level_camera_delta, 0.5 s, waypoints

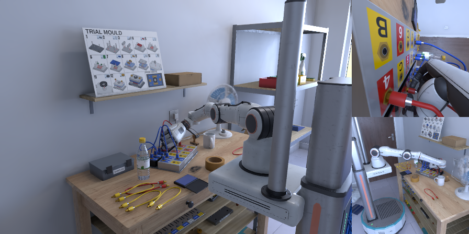R -93 591 1525, -81 59 6, -12 -5 -99, 5, tips 25 48 154, 25 88 157, 9 60 101, -14 57 90, -30 56 82. Base. Camera 641, 0 25 97, 100 0 0

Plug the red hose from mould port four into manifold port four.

R496480499506500499504t500496501i500501500m499500504r499500506l500499503 B500500500
